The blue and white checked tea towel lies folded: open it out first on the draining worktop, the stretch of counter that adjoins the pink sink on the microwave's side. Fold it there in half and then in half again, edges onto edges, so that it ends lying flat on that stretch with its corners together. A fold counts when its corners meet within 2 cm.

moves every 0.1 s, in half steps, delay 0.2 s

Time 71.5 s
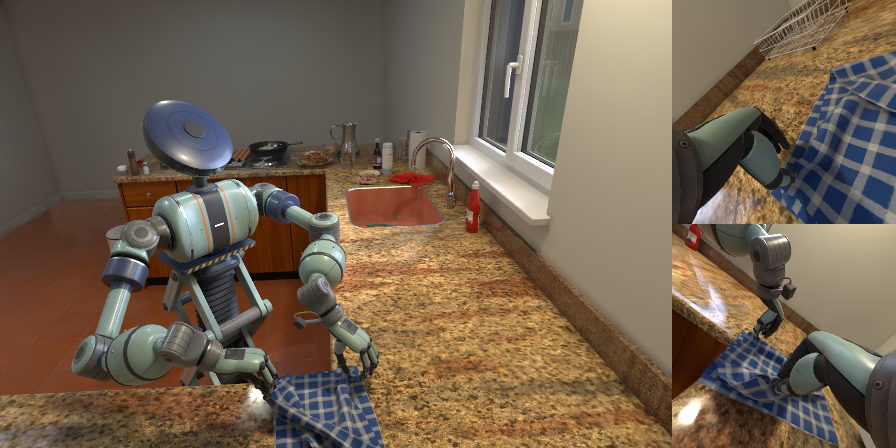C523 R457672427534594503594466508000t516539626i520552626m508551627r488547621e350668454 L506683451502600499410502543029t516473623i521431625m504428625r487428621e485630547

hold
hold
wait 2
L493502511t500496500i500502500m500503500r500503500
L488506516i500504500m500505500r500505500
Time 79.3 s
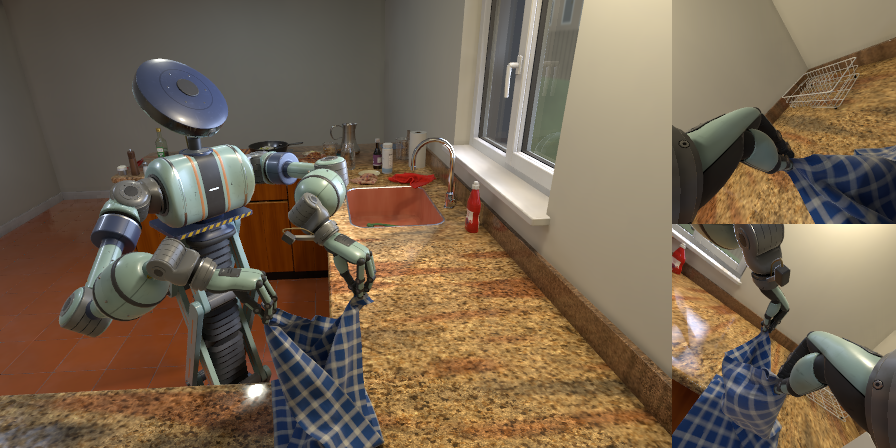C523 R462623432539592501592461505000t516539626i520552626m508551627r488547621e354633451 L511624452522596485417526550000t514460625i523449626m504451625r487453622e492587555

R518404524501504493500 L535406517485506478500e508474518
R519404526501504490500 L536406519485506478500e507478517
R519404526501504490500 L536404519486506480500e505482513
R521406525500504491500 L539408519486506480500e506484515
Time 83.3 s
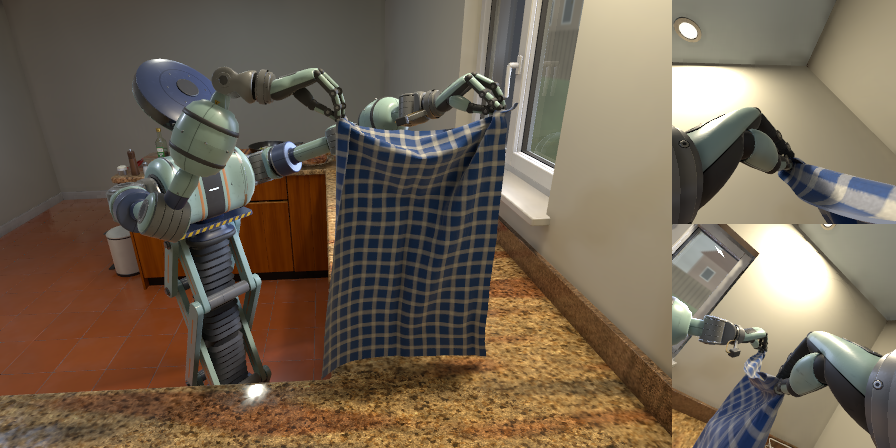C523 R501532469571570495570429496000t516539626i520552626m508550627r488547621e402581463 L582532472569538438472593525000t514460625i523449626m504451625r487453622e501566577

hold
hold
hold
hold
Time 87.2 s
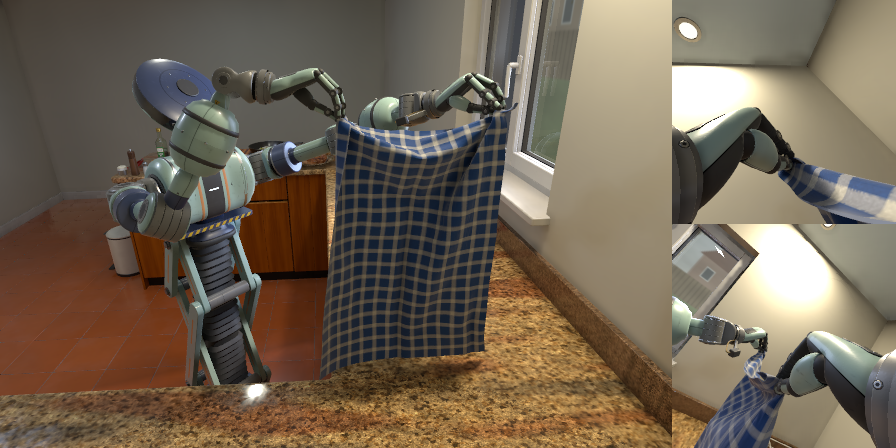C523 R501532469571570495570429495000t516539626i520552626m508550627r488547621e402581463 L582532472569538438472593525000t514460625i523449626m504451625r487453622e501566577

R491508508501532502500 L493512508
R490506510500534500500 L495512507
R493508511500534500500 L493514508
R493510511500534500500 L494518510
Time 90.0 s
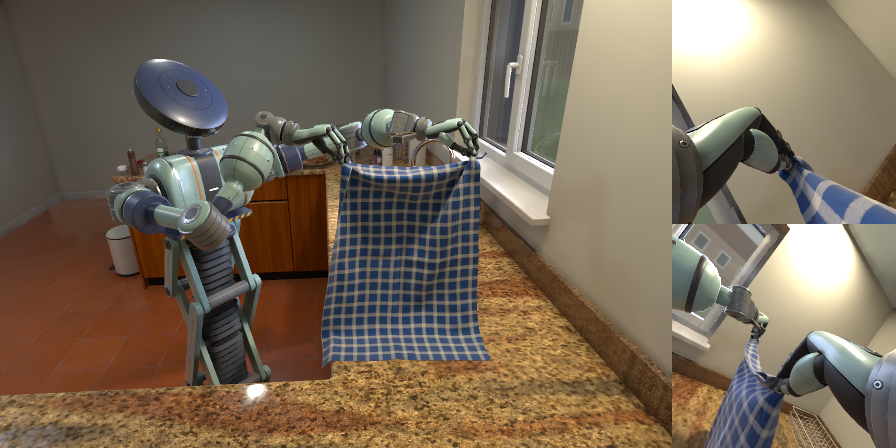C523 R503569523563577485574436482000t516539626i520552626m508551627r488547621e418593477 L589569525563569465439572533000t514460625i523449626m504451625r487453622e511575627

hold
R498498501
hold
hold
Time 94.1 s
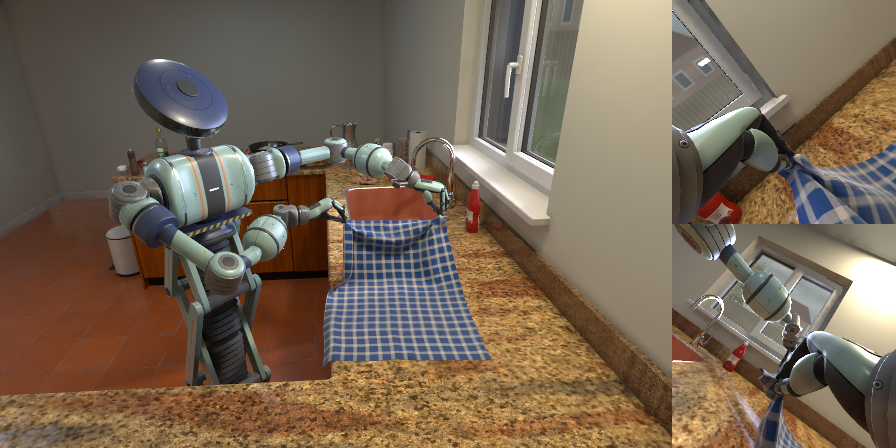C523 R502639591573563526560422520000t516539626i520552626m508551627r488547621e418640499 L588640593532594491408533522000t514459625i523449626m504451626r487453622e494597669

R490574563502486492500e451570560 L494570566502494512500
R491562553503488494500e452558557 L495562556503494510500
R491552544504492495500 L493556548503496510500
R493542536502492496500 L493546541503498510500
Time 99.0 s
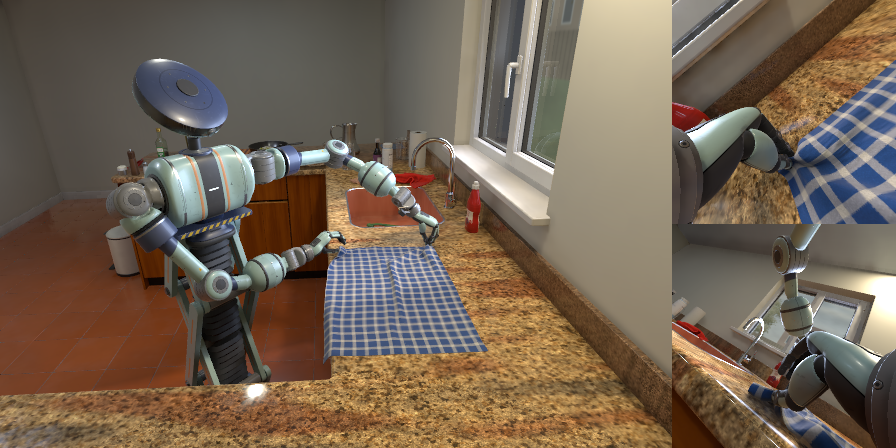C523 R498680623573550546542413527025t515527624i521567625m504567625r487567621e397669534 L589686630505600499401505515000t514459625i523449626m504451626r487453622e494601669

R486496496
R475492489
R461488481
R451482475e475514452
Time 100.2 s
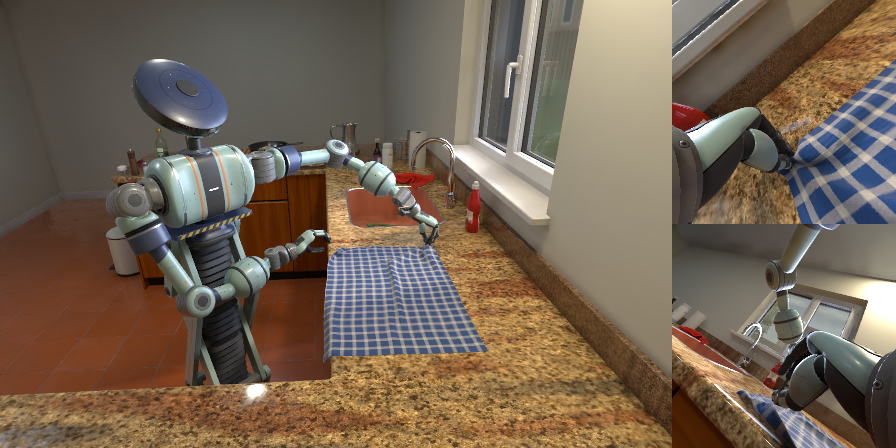C523 R484674614573550546542413527025t515527624i521567625m504567625r487567621e386675522 L589686629505600499401505515000t514459625i523449626m504451626r487453622e494601669

hold
hold
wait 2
R497498502
R497496499t500498500i500502500m500502500r500502500 L497496502
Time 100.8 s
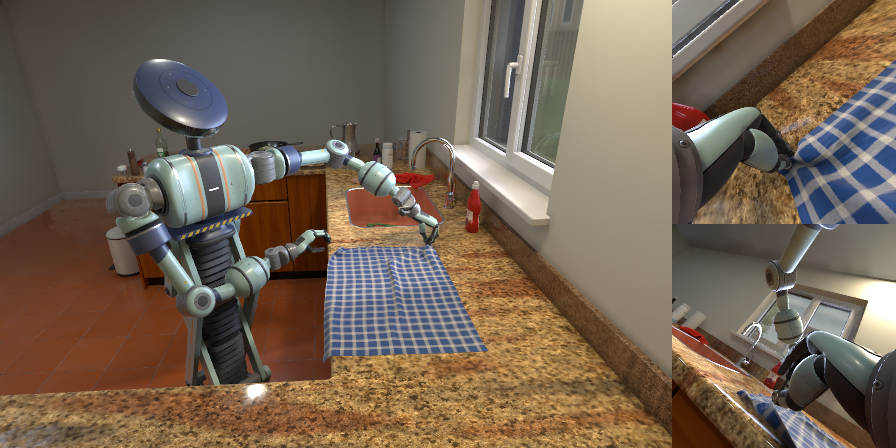C523 R484674614573550546542413527025t515527624i521567625m504567625r487567621e386675523 L589686630505600499401505515000t514459625i523449626m504451626r487453622e494601669

R501486490495498503500t500494500i500505500m500505500r500505500 L499486507
R506474478489496509500t500491500i500508500m500508500r500509500 L504474516501498502500
R510466469484492512500t500492500i500508500m500508500r500508500e579432413 L511468524
R512462461478490515500e582416410 L514470529501500502500
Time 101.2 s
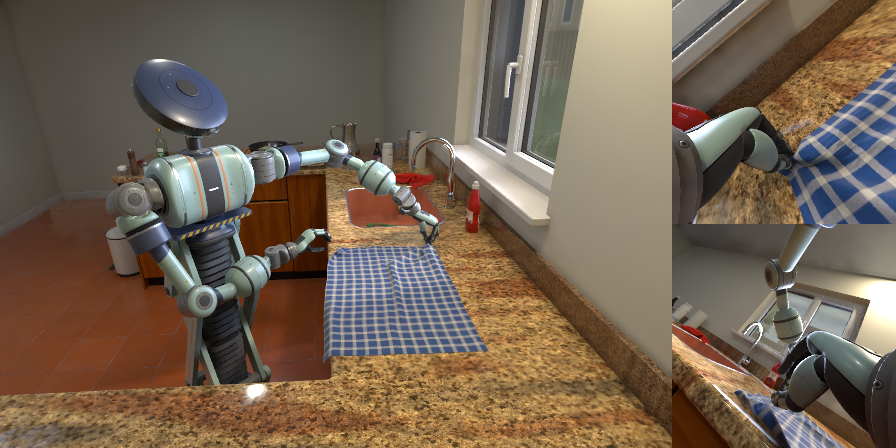C523 R485672613572552546544415529031t515524624i521570625m504570625r487570621e388674520 L589684631505600499401505515000t514459625i523449626m504451626r487453622e494601669

R513458458474488515500e578402412 L517476534
R512460456473484513500e573392417 L518488540
R514460455472482511500e565380424 L519494542
R515460454471484510500e556372433 L518498543
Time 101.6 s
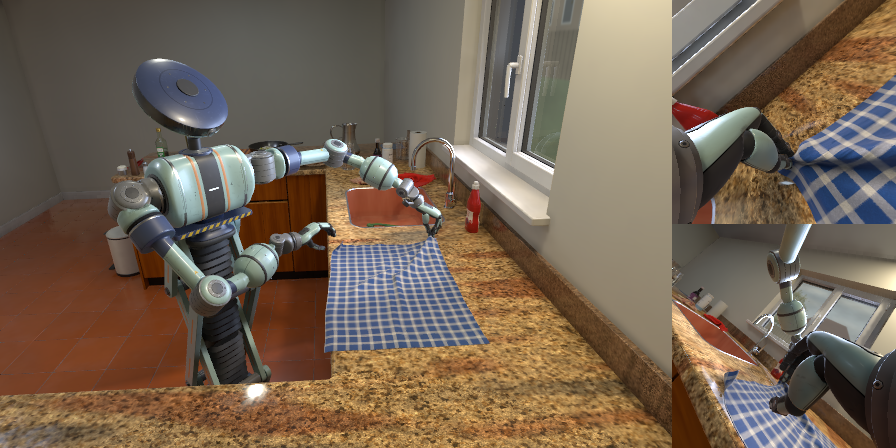C523 R487665604562567541548426547044t515518624i521576625m504576625r487577621e405657502 L593679637503600499401504515000t514459625i523449626m504451626r487453622e493600670

R515458454472484511500e546366444 L518498540
R514458455472482511500e538358453 L518498540
R514460460473482509500e532352468 L514500536
R516468463473482506500e526352485 L506508527
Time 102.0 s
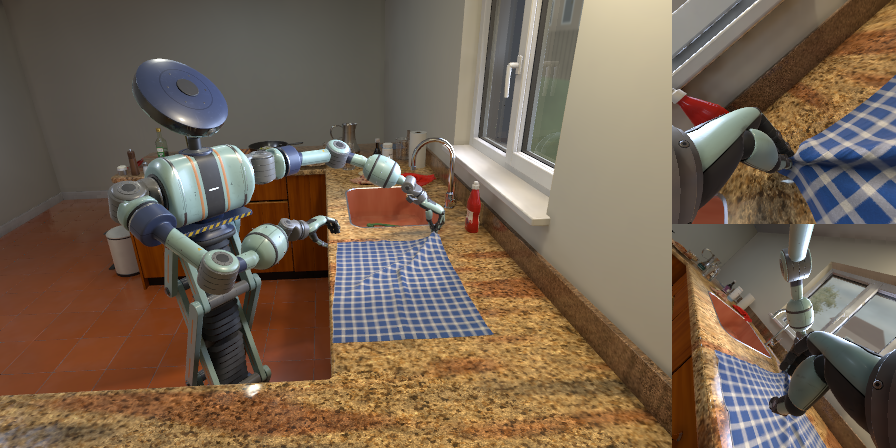C523 R490657594552579532545443568044t515518624i521576625m504576625r487577621e418631489 L598679646503600499401503515000t514459625i523449626m504451626r487453622e496600667

R519472469472480504500e522348502 L497518518
R519476473473480501500 L490524510
R517482477477482499500 L488526507
R512486481479484500500 L489522504
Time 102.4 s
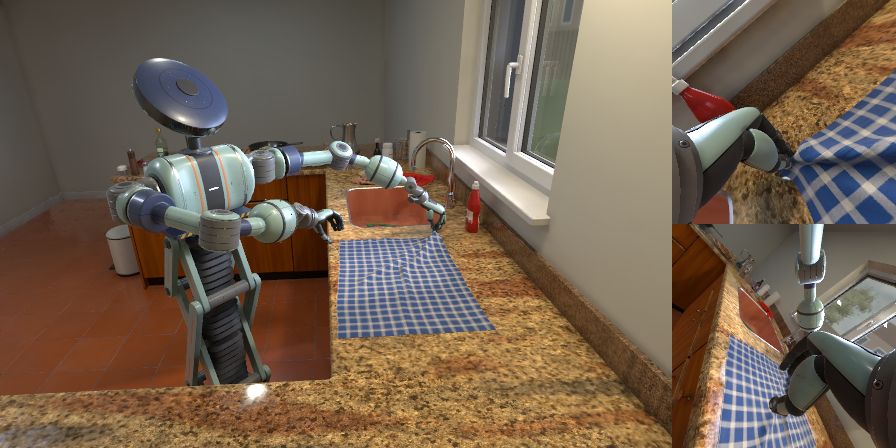C523 R493652586545586523537458583044t515518624i521576625m504576625r487577621e424600486 L600681650503600498401504515000t514459625i523449626m504451626r487453622e498601664

R508488486487490501500 L490512503
L494502501
hold
hold
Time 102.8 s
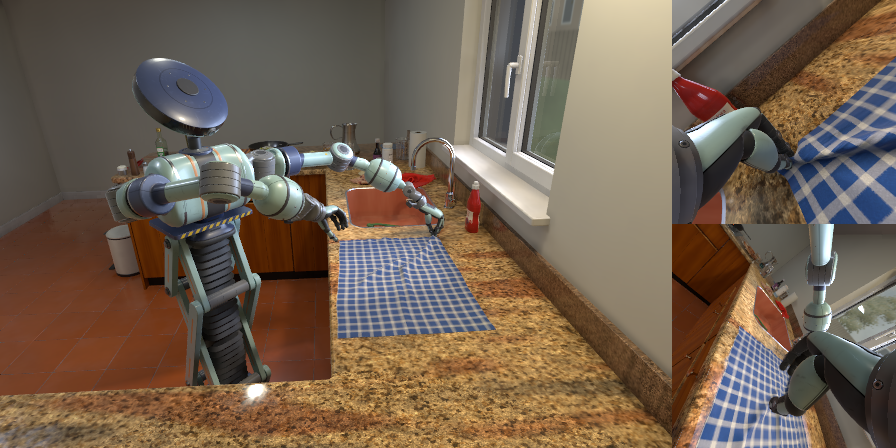C523 R497649581543589515526472592044t515518624i521576625m504576625r487577621e425573495 L599687652503600498401504515000t514459625i523449626m504451626r487453622e498603663

hold
hold
hold
R493504504
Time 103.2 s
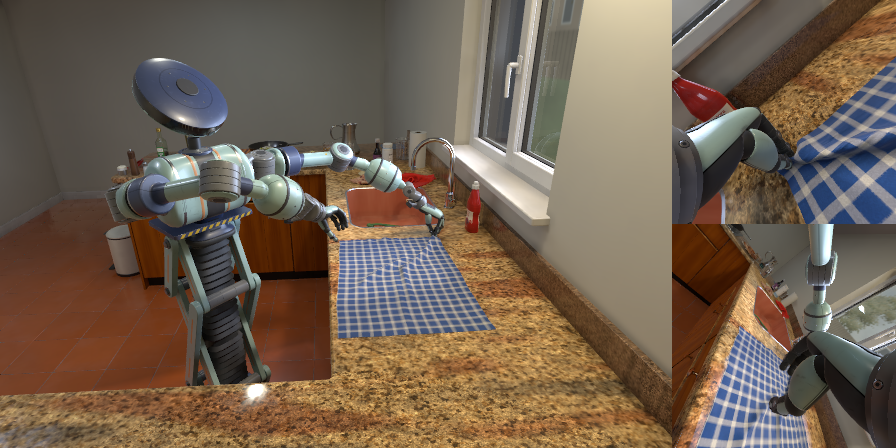C523 R497649581543589515526472592044t515518624i521576625m504576625r487577621e425572496 L599687651503600499401504515000t514459625i523449626m504451626r487453622e498603663

hold
hold
R495502503 L496498500
hold
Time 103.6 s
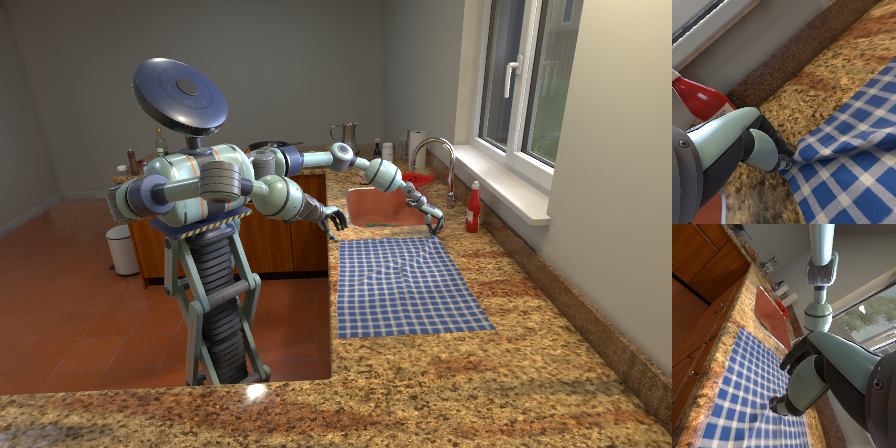C523 R496649581543589515526472592044t515518624i521576625m504576625r487577621e425573496 L599687651503600499401504515000t514459625i523449626m504451626r487453622e498603663

Li496522490r500499500
Lt504477490i497512495m501502497r499493501
Lt502501497i499494499m500489500r499484501
Lt502519500i499482501m500480500r499478500
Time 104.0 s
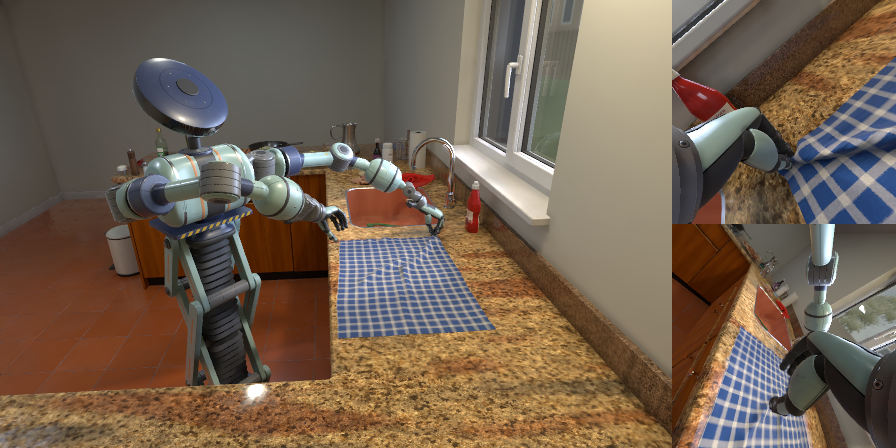C523 R496649581543589515526472592044t515518624i521576625m504576625r487577621e425573496 L599687651503600499401504515000t513459625i523448626m504451626r487453622e498603663

Lt503522500i500479499m500481500r501484500
Lt502521501i499481499m500487500r501492499
Lt500508500i500492499m500494500r501494499
Lt500501500i500498500m500497500
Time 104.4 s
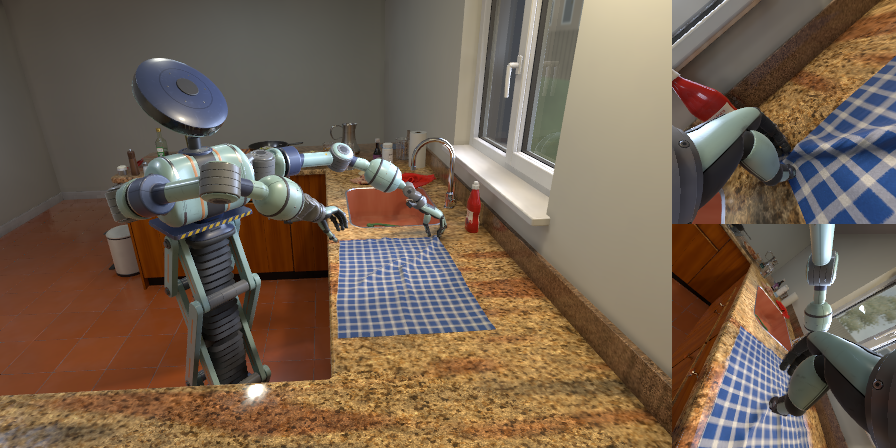C523 R496649581543589515526472592044t515518624i521576625m504576625r487577621e425573496 L599687651503600499401504515029t515476625i521432626m504432625r487432622e498603663

Lr500496500
Li500501500
hold
hold
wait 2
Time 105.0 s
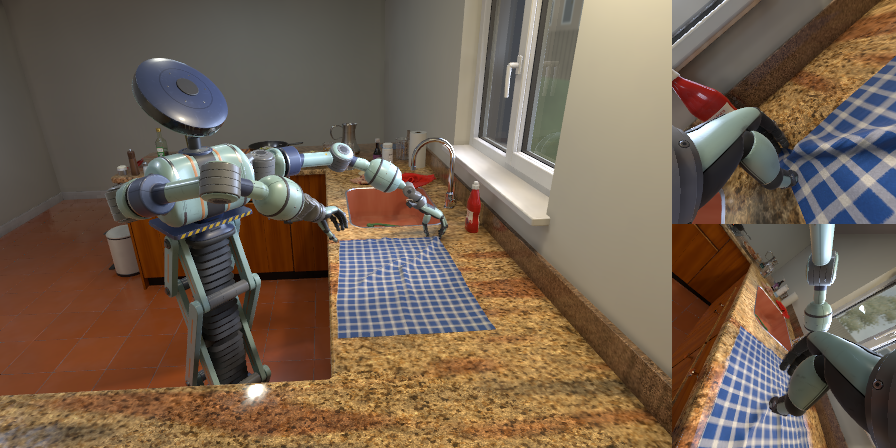C523 R496649581543589515526472592044t515518624i521576625m504576625r487577621e425573496 L599687651503600499401504515037t515479625i521427625m504428625r487427622e498603663

L494492501
L493470499
R497500502499498498500 L491446496502502499500t500501500i500499500m500498500r500499500
R500500500497496499500 L491432480503512498500t500503500i500496500m500496500r500496500
R504500500495494499500 L491428459507522496500
R506498499495494499500e503458549 L491440448509528495500
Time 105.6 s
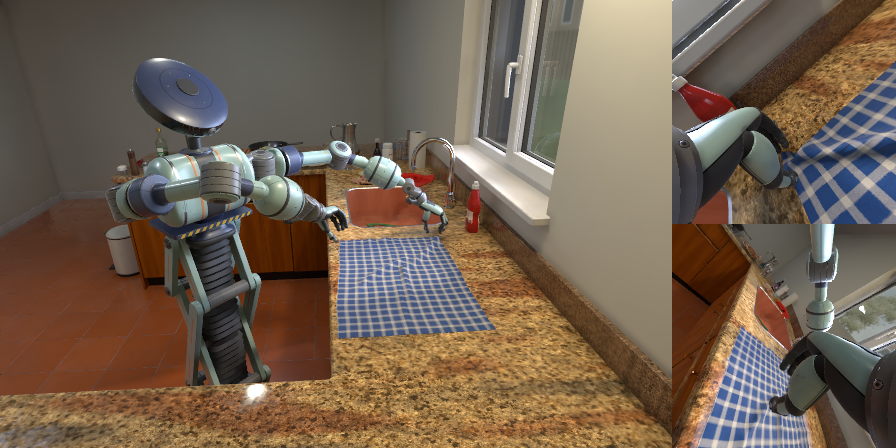C523 R497649581543589515525472592044t515518624i521576625m504576625r487577621e425573496 L599681651504600499401504516037t515479625i521427625m504427625r487427622e496601666

R507498496495494499500 L493454444509532495500
R510498497495492499500 L494460441510534494500
R508498498493492499500e503478546 L493460439510534494500
R507498496493492499500e505494529 L491462440509532495500
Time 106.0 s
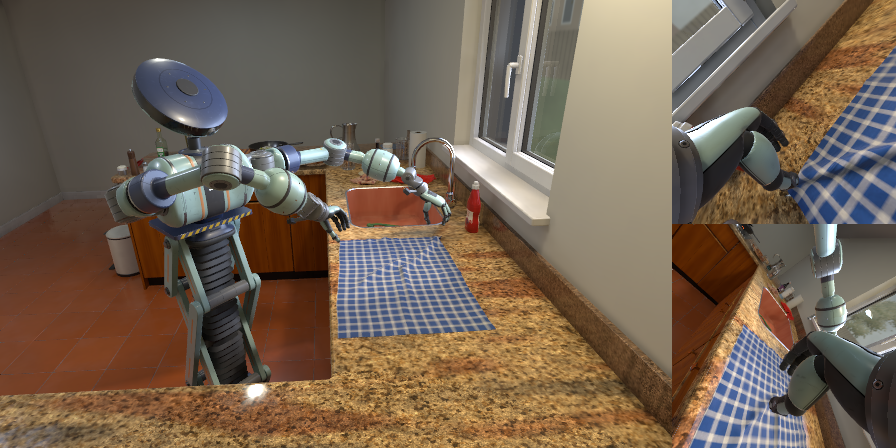C523 R498649580543589514521475595044t515518624i521576625m504576625r487577621e426565503 L598668641508600504407506536043t515482625i521424625m504424625r487423622e493599670

R505500497495492499500e506504519 L491464440509532495500
R507498496495492499500e509510511 L493466439509534492500
R505500497496492500500e509518504 L492472438508534493500
R507500496496494500500e509520500 L494474437505534493500
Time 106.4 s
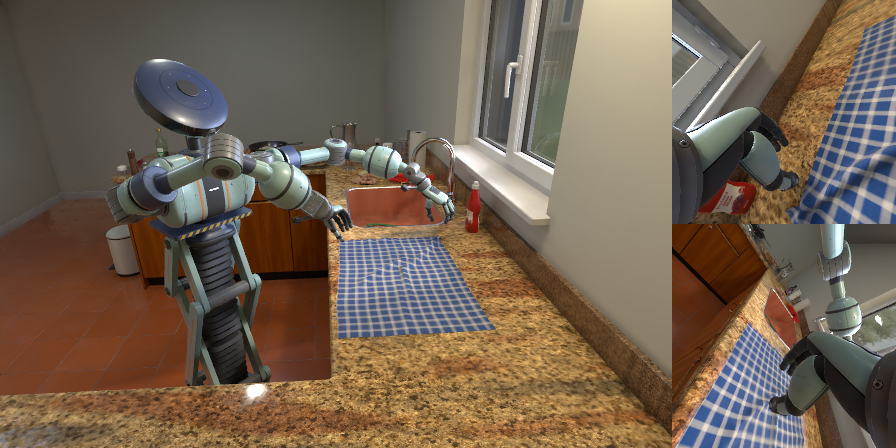C523 R501649579543590512514480597044t515518624i521576625m504576625r487577621e426561510 L597660627514599509419506558043t515482625i521424625m504424625r487423622e494598669

R505502497493494499500e510524497 L494480437507534492500
R506498499493494499500e510526494 L494482437507532492500
R506498499495494499500 L494486437504532491500
R505498497495494499500e509526492 L494488437504534491500
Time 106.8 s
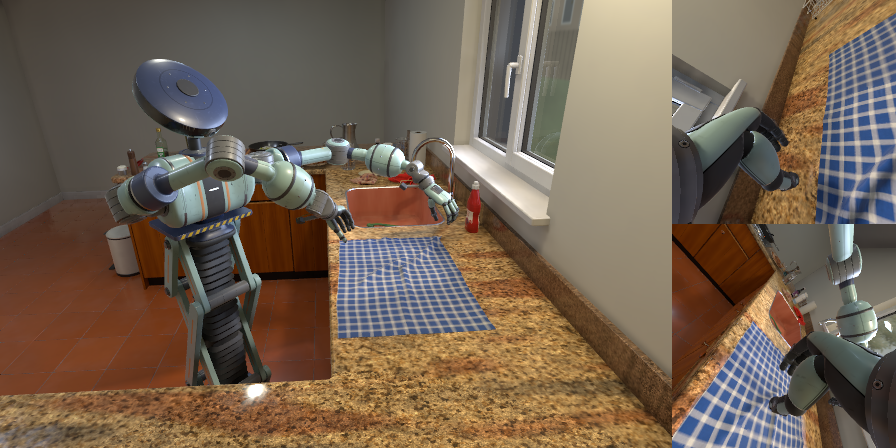C523 R503649578542590511509484598044t515518624i521576625m504576625r487577621e426562510 L597655613523597510438507578043t515482625i521424625m504424625r487423622e497597665

R505498497496494500500 L494490437504534491500
R507500496496494500500e510532490 L494490437502532492500e537492440
R507500496495494499500e509532488 L494490437504532491500
R505498497495494499500e510532490 L496486436504534491500
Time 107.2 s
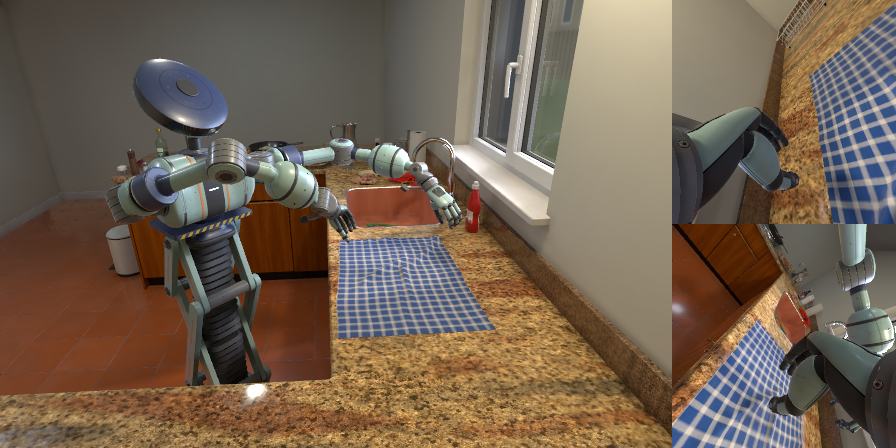C523 R505649577542590509505488599044t515518624i521576625m504576625r487577621e427564510 L597652601531595507458507590043t515482625i521424625m504424625r487423622e501597660

R504498500496494500500 L492490438504534491500
R504498500496496500500e511536491 L493490447502530492500
R504498500497496499500 L494492457503524494500
R500498500497498499500 L495494475502512496500
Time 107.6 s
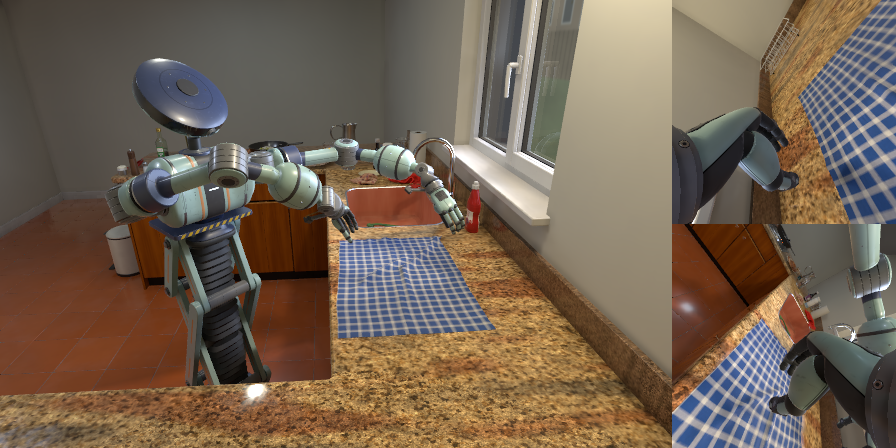C523 R507650576542590508499492600044t515518624i521576625m504576625r487577621e428567510 L597650584539592499486507599043t515482625i521424625m504424625r487423622e505596652

R498496501
hold
hold
hold
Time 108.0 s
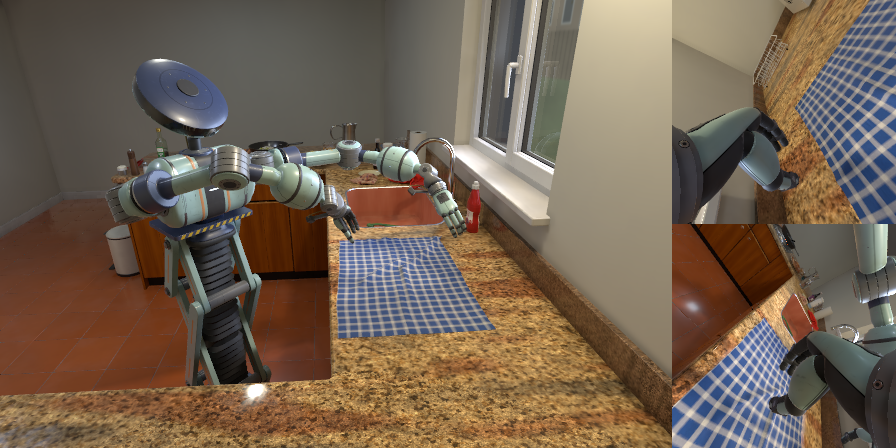C523 R508650575542590506498494600044t515518624i521576625m504576625r487577621e429568510 L597649577542591496497506600043t515482625i521424625m504424625r487423622e507596648

hold
hold
R497496499
hold
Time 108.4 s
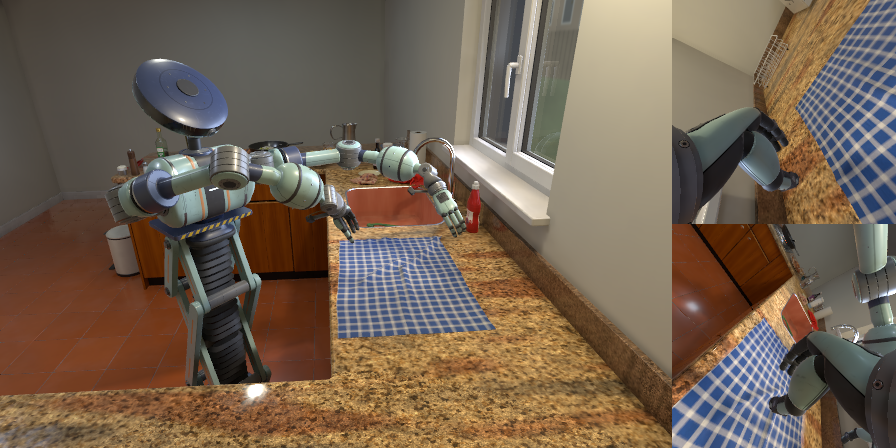C523 R508650575542590506498494600044t515518624i521576625m504576625r487577621e429568510 L597649577542591496497506600043t515482625i521424625m504424625r487423622e507596648

R497496502
hold
hold
R497502502 L497502502
R497510502e507536492 L497512502e515518466
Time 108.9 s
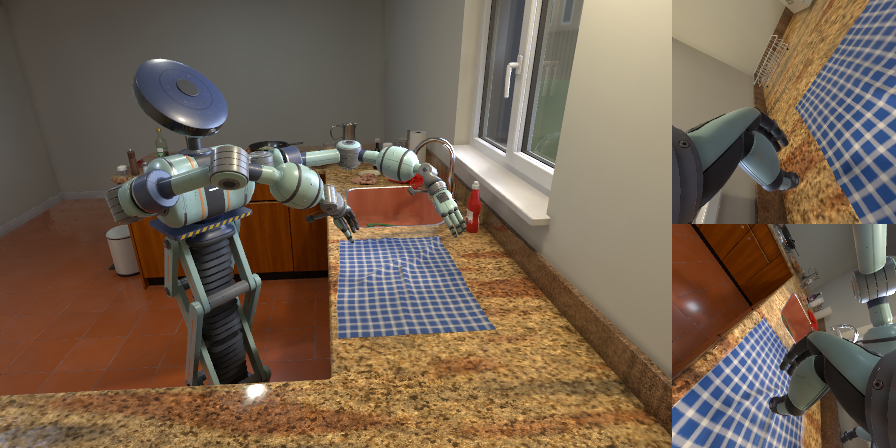C523 R508649575542590506498494600044t515518624i521576625m504576625r487577621e428568509 L597649577542591496497506600043t515482625i521424625m504424625r487423622e507596648

R498524504e505552493 L496524500e513532467
R499538503e506564494 L495538503e513546467
R498548501e508568493 L497546502e513550467
R498542501e508562493 L497542502e515544466
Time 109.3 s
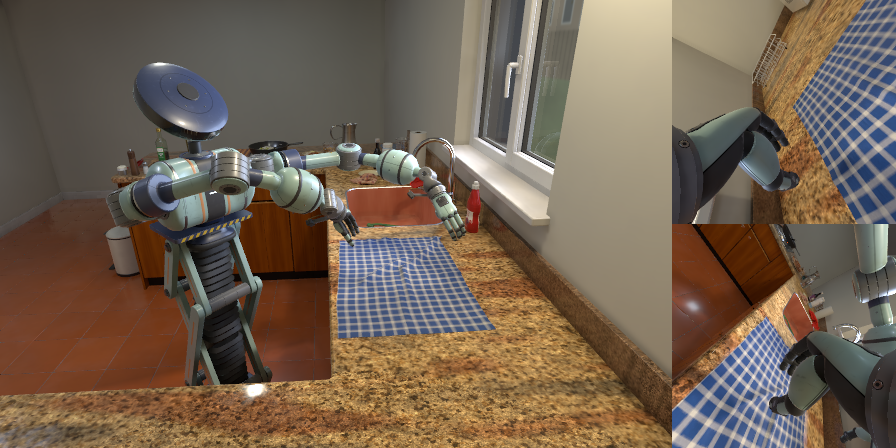C523 R508654575542590506498494600044t515518624i521576625m504576625r487577621e429571509 L596654577542591496497506600043t515482625i521424625m504424625r487423622e507599648

R497536502e506558494 L496536500e513540467
R495534503e504558495 L495532503e513542467
R495538503e506562494 L495536503e513546467
R497534502e505560493 L497534502e513544467
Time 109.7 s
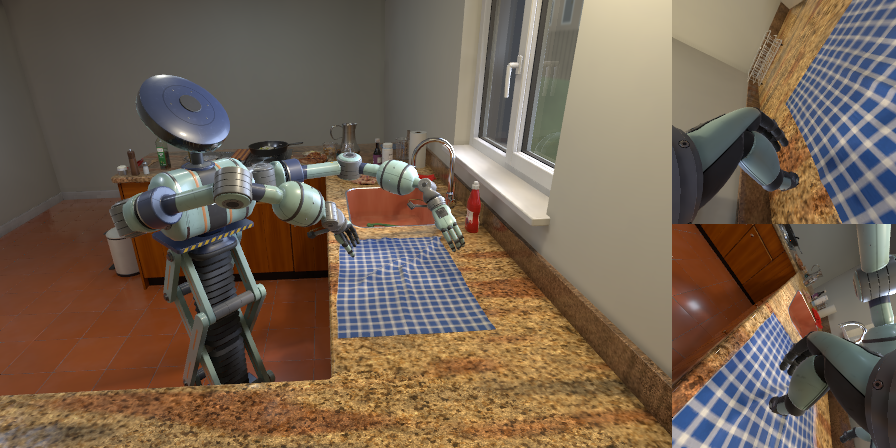C523 R508662575542590506498494600044t515518624i521576625m504576625r487577621e429581509 L597663577542591496497506600043t515482625i521424625m504424625r487423622e508608647

R498534501e503558494 L497534502e513542467
R498540501e504562495 L497540502e512546468
R497542502e506564494 L495542503e513550470
R497534502e504558495 L494532501e513544470
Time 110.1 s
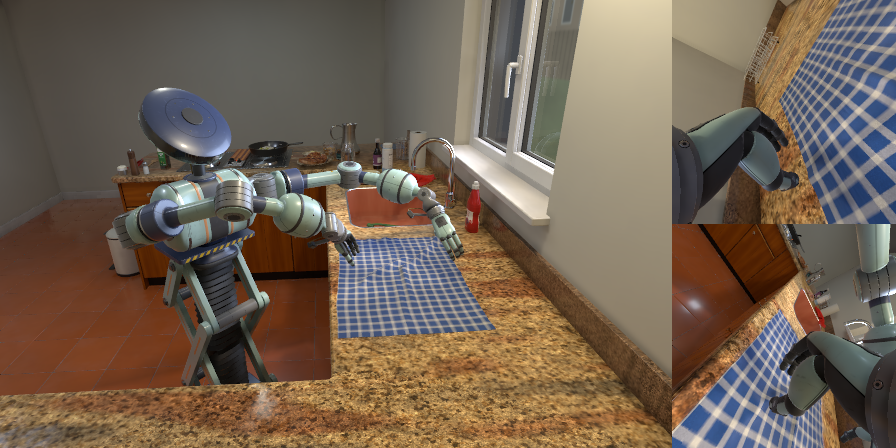C523 R508673575542590506498494600044t515518624i521576625m504576625r487577621e429590509 L597673577542591496497506600043t515482625i521424625m504424625r487423622e508617647

R497520502e501548495 L494520501e513536470
R497506502 L497506502
hold
hold
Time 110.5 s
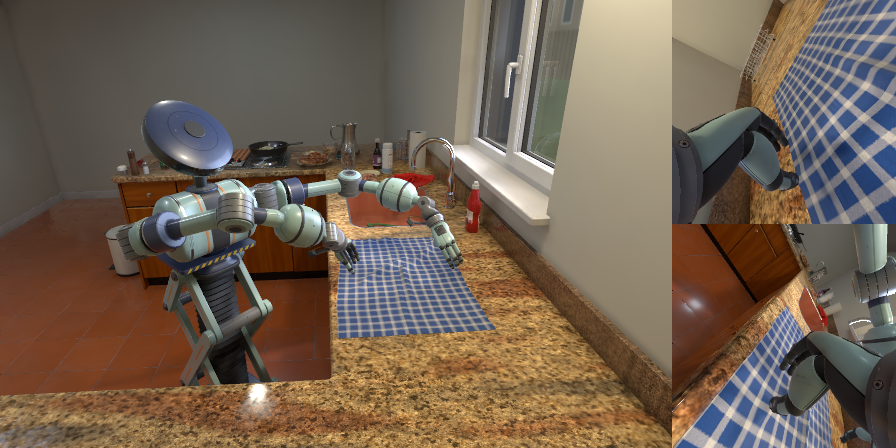C523 R508680575542590506498494600044t515518624i521576625m504576625r487577621e429598509 L597680577542591496497506600043t515482625i521424625m504424625r487423622e508625647

hold
hold
R494520510 L500518504
R489540518500502500500e515552489 L504536507
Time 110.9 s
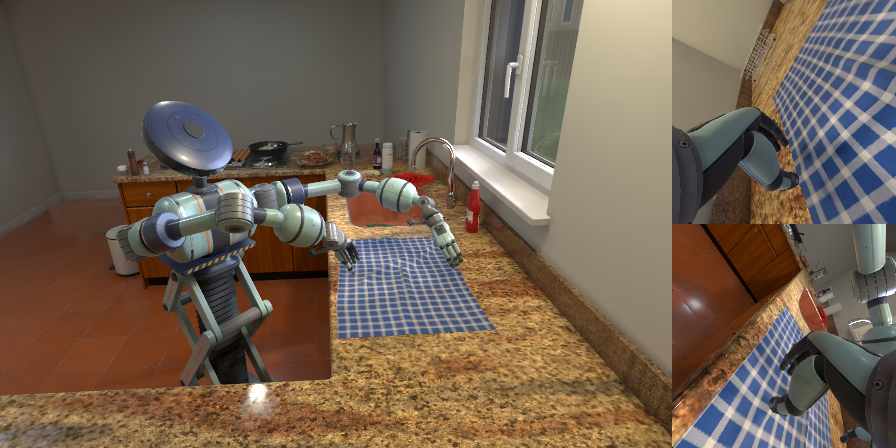C523 R508679575542590506498494600044t515518624i521576625m504576625r487577621e428598509 L597679577542591496497506600043t515482625i521424625m504424625r487423622e508626647

R489546520e513562483 L507542508499500498500
R491540517500502500500e513560486 L509538508499498498500
R493524511e508550486 L503522505
R494506506e507532492 L497504502
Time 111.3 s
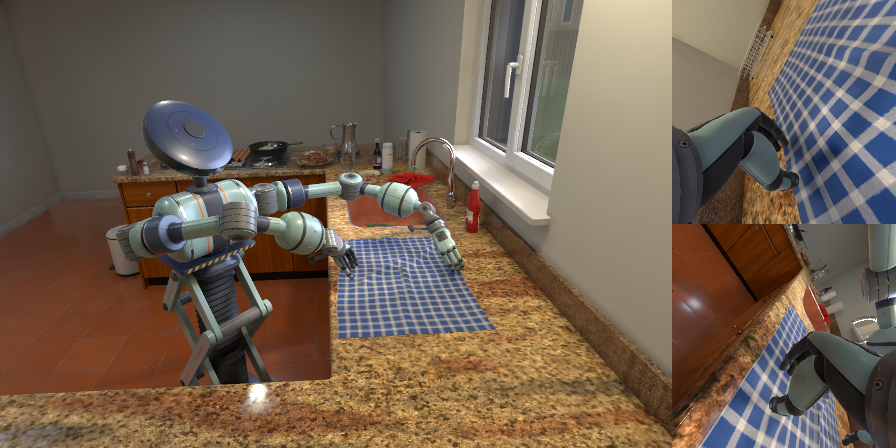C523 R507687578542590506499494600044t515518624i521576625m504576625r487577621e430604508 L599687579542591496497506600043t515482625i521424625m504424625r487423622e508628646

hold
hold
R497500502 L495500503
R498504501 L497504506
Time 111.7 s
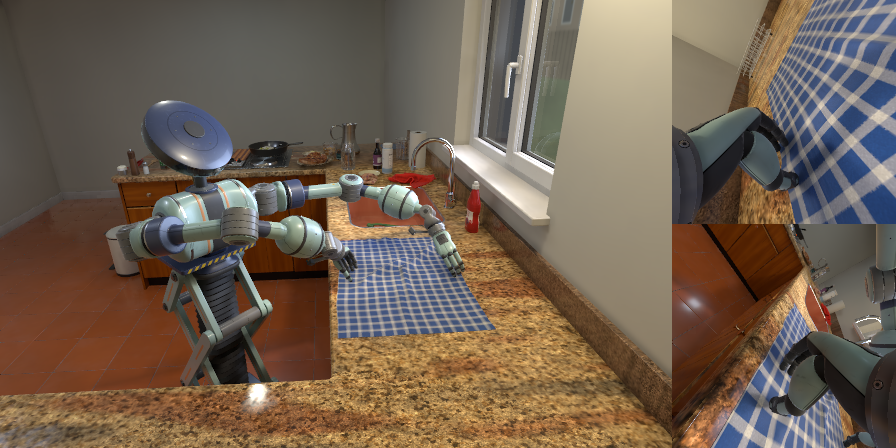C523 R506689579542590506499494600044t515518624i521576625m504576625r487577621e431607508 L599688579542591496496506600043t515482625i521424625m504424625r487423622e509629645

R497506499 L496506509
R497506499 L495504507
R498506501 L496506505t501502500
hold
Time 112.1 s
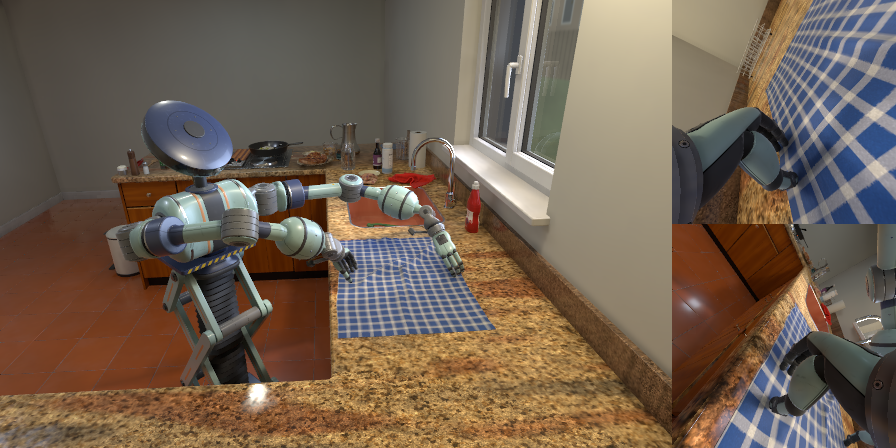C523 R506690579542590506499494600044t514518624i521576625m504576625r487577621e431608508 L599689580542590496496506600042t514481624i521424625m504424625r487423622e508630645

L498506504t502504500
R499506503
Rt502498501 L498506504t503504500
Lt503505500
hold
Rt503498500 Lt504505501
hold
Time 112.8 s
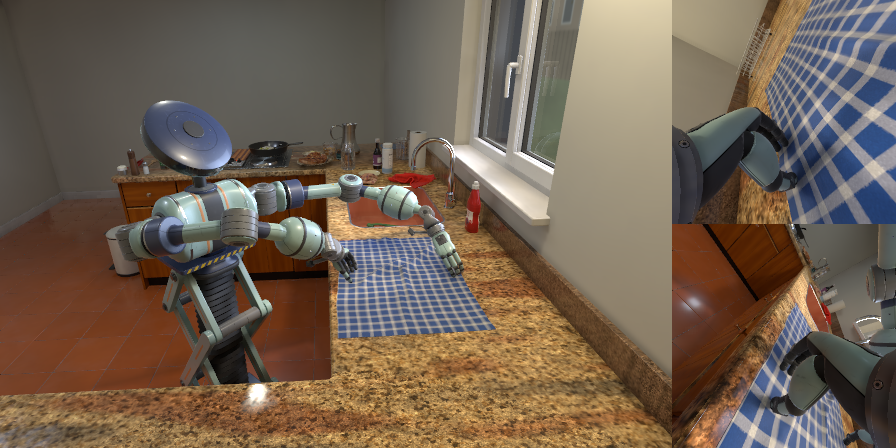C523 R506690579543590506499494600043t514518624i521576625m504576625r487577621e431608508 L599689580543590496496506600042t514481624i521424625m504424625r487423622e509630645

hold
R499506503498500501500t504498501
R499506503496500500500 L498508504503500501500t504505501
Lt505505501
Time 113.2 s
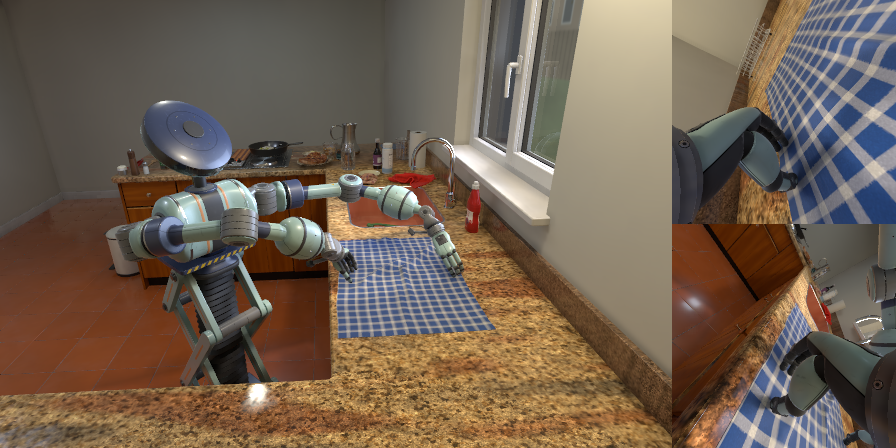C523 R506690579543590506499494600044t514518624i521576625m504576625r487577621e431608508 L599689579543590496496506600043t514482624i521424625m504424625r487423622e509630645

Rt502501500i501499500m500499500r500498500 Lt503501501i500502500m500502500r500502500
R500504500t501505500i500496500m500495500r500495500 Lt501496500i500505500m500505500r500505500
Lr500505500
R498506501t500505500m500496500r500495500 Lt501495500i500505500m500505500r500505500
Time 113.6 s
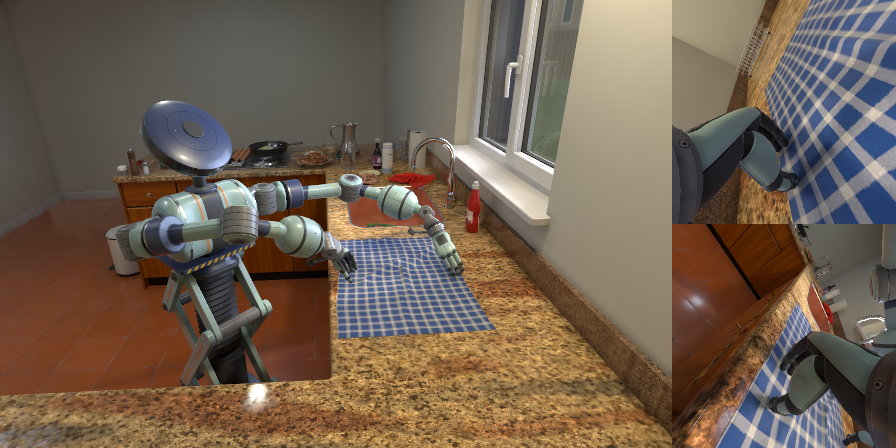C523 R506690579543590504499496600044t515518625i521576625m504576625r487576621e431607509 L599689579543590497496505600043t514482624i521424625m504425625r487424622e509630645

Rt500505500i500495500m500495500r500495500 Lt501495500i500505500m500505500r500505500
Rt501505500r500495500 L499506505t501495500i500506500m500505500r500505500
Rt501506500i501495500m500496500r500495500 Lt501495500m500505500r500505500
Rt501506500i501495500m500495500r500495500 L498508504t501495500i501507500m500505500r500505500
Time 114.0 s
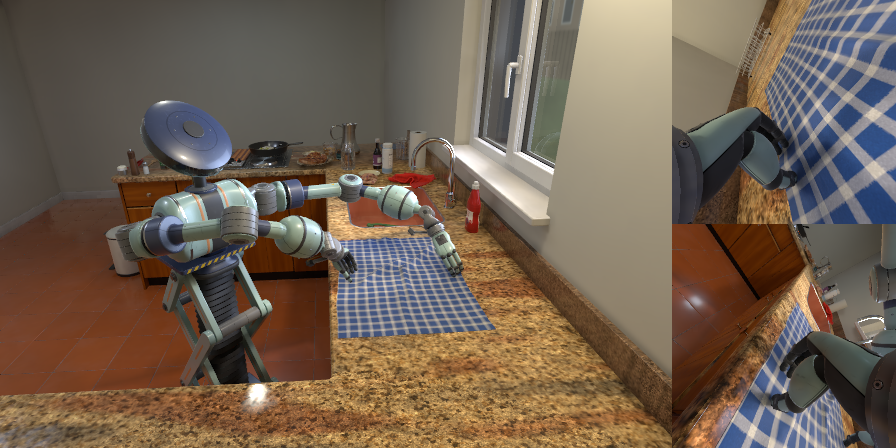C523 R506690579543590504499495600036t514522625i520575625m504571625r487570621e431607509 L599689579543590497496506600036t514479625i521425626m504430625r487430622e509630645

Rt501506500i501494500r500495500 Lt501495500i501507499m500505500r500505500
R500506500t500506499m500495500r500495500 L497508506t501495500i501508499m500505500r500505500
Rt500505499i501493499m500495500r500495500 Lt501495500i500508499m500505500r500505500
Rt500505499i501492499r500495500 Lt501495500m500505500r500505500
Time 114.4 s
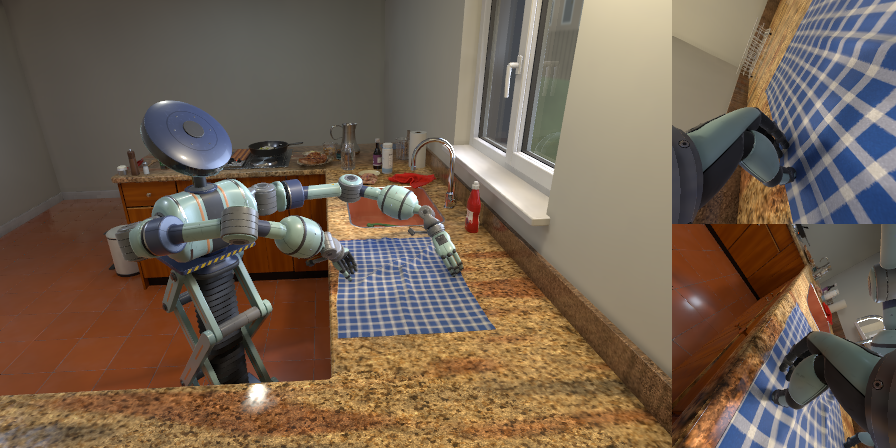C523 R506690579543590505499495600026t515529625i520574626m504564625r487563621e431607509 L599689579543590496496506600025t514473625i521429626m504437625r487437622e509630645

Rt500503500m500495500r500495500 Lt500495500i500507500m500505500r500505500
Rt500502500m500495500r500495500 Lt500495500i501507500m500505500r500505500
Rt500502500m500495500r500495500 Lt500494500i501508499m500505500r500506500
Rt500503500i500493499m500495500r500495500 Lt500495500i501510499m500505500r500506500
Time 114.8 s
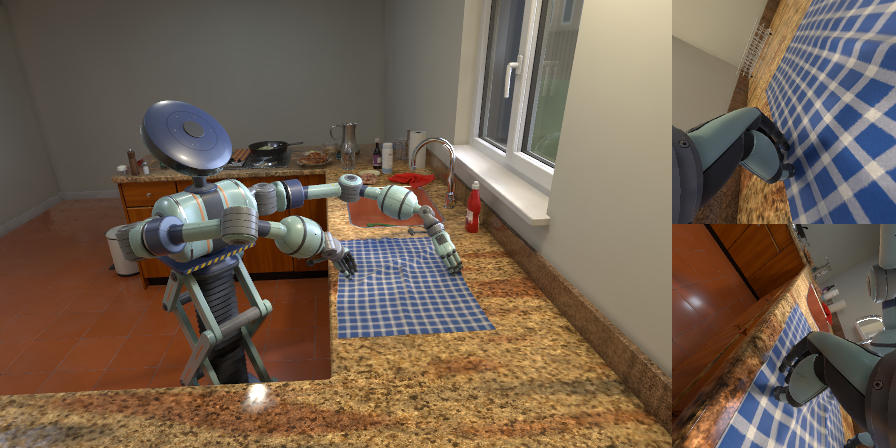C523 R506690579543590505499495600018t515534624i521572626m504560625r487558622e431607508 L599689579543590496496506600017t515469625i520432626m504443625r487442622e509630645

Rm500495500r500495500 Lt500494500i500510499m500505500r500506500
Rt500503500m500495500r500495500 Lt500494500i500510499m500505500r500506500
Rt500503500i500494500m500495500r500495500 Lt500494500i500511499m500505500
R500504500t500503500m500495500 L498508508t500494500i500511499
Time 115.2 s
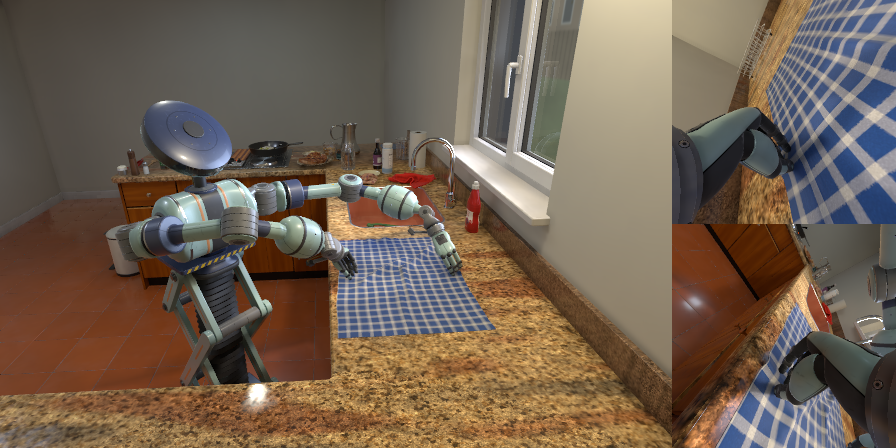C523 R506690579543590505499495600010t515536624i520570626m504553625r487551622e431607508 L599689579543590496496507600004t515462625i521435627m504449626r487450622e509630645

Rt500503501i501494500m500496500 Lt500494499i500512498
R500506500t500503500i501492499 L499510505t500494499i500513497
Rt500504500i501491499
Rt500507500 Lt501487495i500512496m500506497
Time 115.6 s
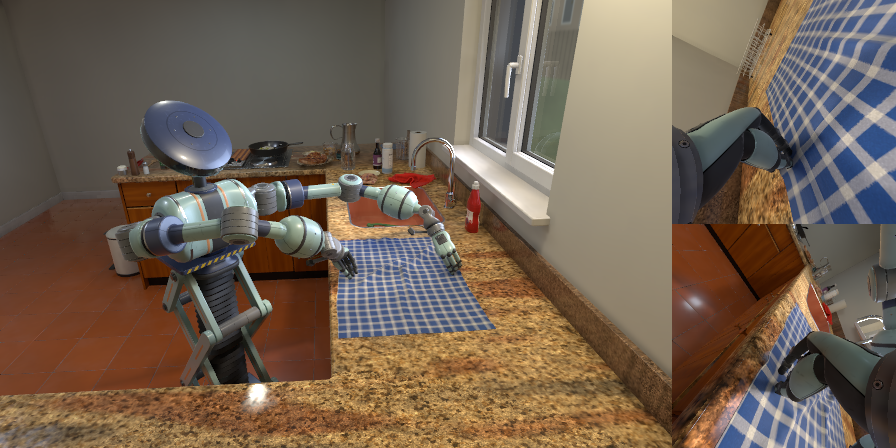C523 R506690579543590505499495600004t515539625i521568626m504548626r487547622e431607509 L599689579543590496496506600000t515457625i521443627m504451627r487453622e508630645

Ri500491499 L498508508t502475489i499518493m501509495
Rt500506499i500491499 Lt504465482i498524489m501511493
R499506498i500491499 Lt504469484
Ri500490499
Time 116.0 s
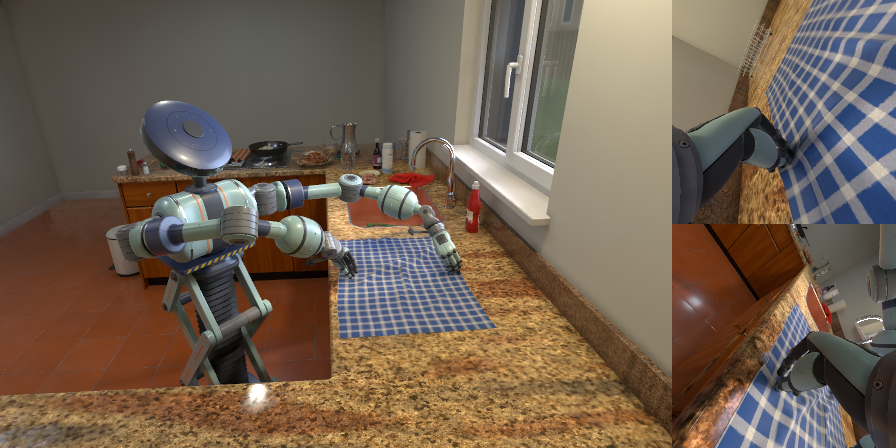C523 R506689579543590505499495600000t515543626i521565626m504548626r487547622e431607509 L599689579543590496496506600000t516453624i522446627m504454625r487453622e509630645

Ri500491499
Ri500490499 L498508504
Ri500490498
Ri500489497
